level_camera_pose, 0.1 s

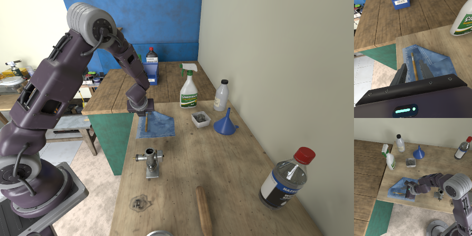R -164 460 636, -7 77 64, 99 0 12, 40. Camera 539, 0 61 79, 100 0 0
R459615409493577564599500512040

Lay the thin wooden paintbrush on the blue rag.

R459607407493577564599500512040
